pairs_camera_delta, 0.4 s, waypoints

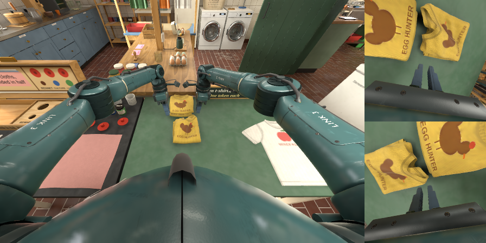R 88 -65 676, -8 73 68, 3 -68 73, 14. L -79 -50 657, 19 82 54, 3 54 -84, 14. Base. Head 0 50. Camera 549, 0 -64 -77

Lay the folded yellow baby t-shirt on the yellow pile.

R: position x=+6 y=+3 z=-12 rotation rx=+4.5 ry=+11.8 rz=+17.3 grip=+4 | L: position x=+3 y=+2 z=-5 rotation rx=+6.3 ry=-15.1 rz=-13.9 grip=+4 | base forward=+0 left=+0 turn_left=+0.0
